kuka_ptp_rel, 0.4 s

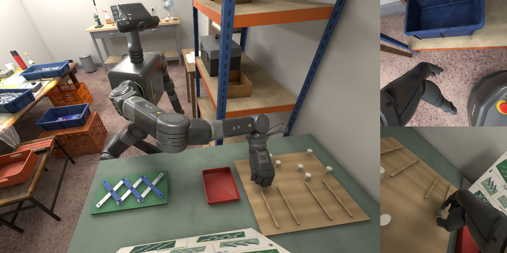R joints 103 42 -111 77 64 -89 112, 591 -389 879, 0 0 -100, 25 -97 1, 14, tips 15 26 124, 15 67 125, 6 44 74, -10 40 66, -21 39 60. L joints -2 42 -61 48 56 -7 65, 103 400 347, -26 -48 -84, -57 -62 54, 96, tips 15 12 123, 21 -106 124, 4 -106 125, -13 -107 122, -28 -104 102. Torso joints 239. Base. Camera 413 -785 1472, -15 75 -65, 99 14 -6

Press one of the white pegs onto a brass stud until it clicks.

R: PTP_REL {A1 -0.30, A2 0.04, A3 0.04, A4 0.03, A5 -0.18, A6 0.15, A7 0.16}
R: GRIP(12.7)
R: SET_thumb({thumb_x 0.0, thumb_y 2.2, thumb_z -0.5})
R: SET_index({index_x 0.1, index_y -2.2, index_z 0.0})
